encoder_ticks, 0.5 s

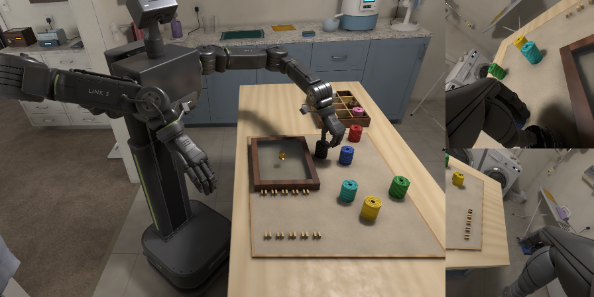R joints -23 128 28 118 91 -49 55, 499 -267 271, 0 0 -100, 100 0 0, 81, tips 13 -10 103, 18 89 104, 3 90 105, -11 90 102, -24 88 86. L joints 79 58 -88 88 75 -47 17, 598 294 80, -2 1 -100, -95 31 2, 17, tips 11 -9 105, 19 -39 104, 5 -38 103, -8 -33 54, -18 -33 49. Torso joints 732. Base. Camera 903 -594 723, -56 58 -59, 75 66 -7
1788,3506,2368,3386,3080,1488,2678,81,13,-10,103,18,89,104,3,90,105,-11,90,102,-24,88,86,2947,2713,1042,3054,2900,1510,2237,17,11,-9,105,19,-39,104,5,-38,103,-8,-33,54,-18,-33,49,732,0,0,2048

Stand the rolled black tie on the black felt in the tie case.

1781,3511,2372,3379,3084,1490,2675,81,13,-10,103,18,89,104,3,90,105,-11,90,102,-24,88,86,2929,2712,1037,3047,2885,1543,2243,0,13,-33,101,18,-36,103,4,-36,102,-8,-33,50,-17,-33,46,731,0,0,2048
